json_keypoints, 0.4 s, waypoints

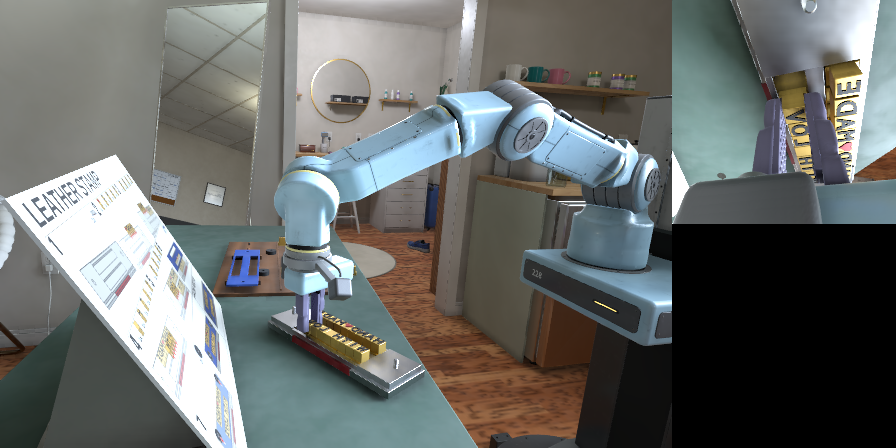R 738 138 36, 0 -1 -100, -87 -50 1, 15. Base. Camera 843 709 312, -24 -95 -21, -97 24 4
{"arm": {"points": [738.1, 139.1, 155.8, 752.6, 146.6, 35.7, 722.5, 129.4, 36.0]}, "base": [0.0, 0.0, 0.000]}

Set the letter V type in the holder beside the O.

{"arm": {"points": [738.2, 139.0, 154.8, 758.5, 150.9, 34.5, 715.1, 126.1, 35.1]}, "base": [0.0, 0.1, 0.000]}
